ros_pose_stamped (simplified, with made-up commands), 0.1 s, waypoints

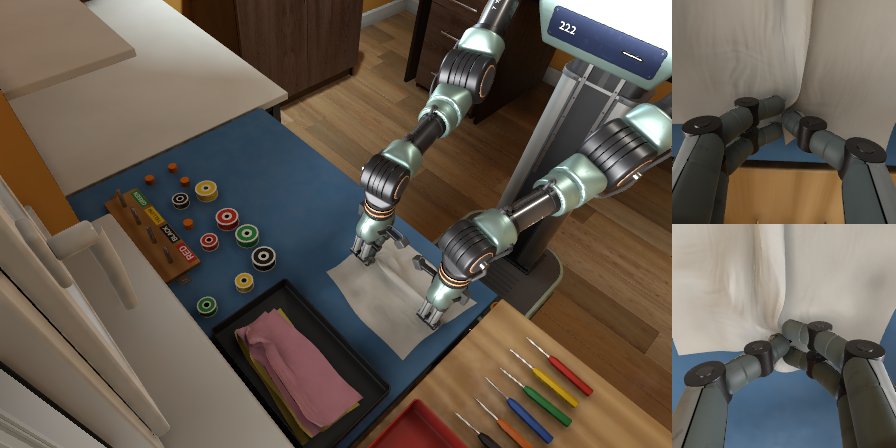R 626 -99 34, 0 0 -100, 100 -1 0, 0, tips 0 -4 142, 12 7 145, -12 6 144. L 624 89 17, 0 0 -100, -100 0 0, 0, tips 0 7 143, 12 -8 145, -12 -8 145. Base. Camera 1108 242 837, -46 -44 -77, -73 68 5
right_pose: {position: {x: 0.6255, y: -0.0992, z: 0.0340}, orientation: {x: -0.709, y: -0.705, z: 0.002, w: 0.001}}
right_gripper: {position: 0.0000}
right_thumb: {thumb_x: 0.0000, thumb_y: -0.0044, thumb_z: 0.1424}
right_index: {index_x: 0.0115, index_y: 0.0067, index_z: 0.1445}
right_middle: {middle_x: -0.0115, middle_y: 0.0059, middle_z: 0.1441}
left_pose: {position: {x: 0.6245, y: 0.0888, z: 0.0174}, orientation: {x: 0.707, y: -0.708, z: -0.002, w: 0.000}}
left_gripper: {position: 0.0000}
left_thumb: {thumb_x: 0.0000, thumb_y: 0.0073, thumb_z: 0.1435}
left_index: {index_x: 0.0115, index_y: -0.0078, index_z: 0.1450}
left_middle: {middle_x: -0.0115, middle_y: -0.0081, middle_z: 0.1445}
base: {forward: 0.0000, left: 0.0000, turn_left: 0.000}

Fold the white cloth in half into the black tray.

right_pose: {position: {x: 0.6253, y: -0.0990, z: 0.0361}, orientation: {x: -0.706, y: -0.708, z: -0.002, w: -0.002}}
right_gripper: {position: 0.0003}
right_thumb: {thumb_x: 0.0000, thumb_y: 0.0177, thumb_z: 0.1280}
right_index: {index_x: 0.0115, index_y: -0.0121, index_z: 0.1348}
right_middle: {middle_x: -0.0115, middle_y: -0.0116, middle_z: 0.1349}
left_pose: {position: {x: 0.6245, y: 0.0887, z: 0.0211}, orientation: {x: 0.707, y: -0.707, z: 0.003, w: -0.002}}
left_thumb: {thumb_x: 0.0000, thumb_y: -0.0181, thumb_z: 0.1269}
left_index: {index_x: 0.0115, index_y: 0.0117, index_z: 0.1350}
left_middle: {middle_x: -0.0115, middle_y: 0.0110, middle_z: 0.1345}
base: {forward: 0.0005, left: 0.0000, turn_left: 0.000}
